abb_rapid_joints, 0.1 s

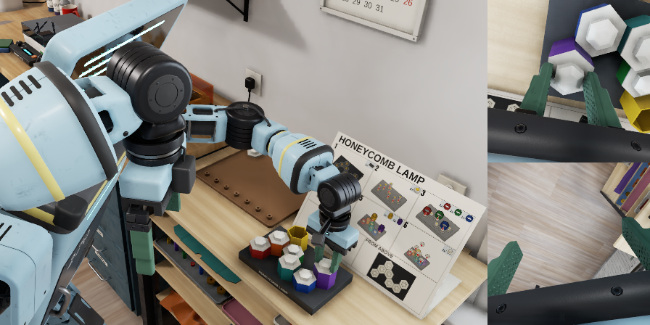R joints 11 139 53 98 -36 105 -134, 349 -254 499, 0 0 -100, 0 100 0, 110. L joints 110 22 -92 67 88 -85 98, 613 152 92, 1 0 -100, -79 61 -1, 35. Torso joints 433. Base. Camera 509 -712 927, -10 83 -55, 99 15 4
T_ROB_R: MoveAbsJ [10.8,139.5,52.6,98.2,-35.5,104.9,-134.4], vmax, fine, tool0;
T_ROB_R: g_MoveTo 110.0;
T_ROB_L: MoveAbsJ [110.1,21.9,-92.2,66.9,88.2,-85.1,97.7], vmax, fine, tool0;
T_ROB_L: g_MoveTo 34.9;
Set_torso [432.8];
Set_base [0.0,0.0,0.0];

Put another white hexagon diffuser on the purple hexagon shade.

T_ROB_R: MoveAbsJ [10.9,139.5,52.7,98.2,-35.5,104.9,-134.3], vmax, fine, tool0;
T_ROB_L: MoveAbsJ [111.8,23.4,-91.1,69.4,88.8,-87.1,98.5], vmax, fine, tool0;
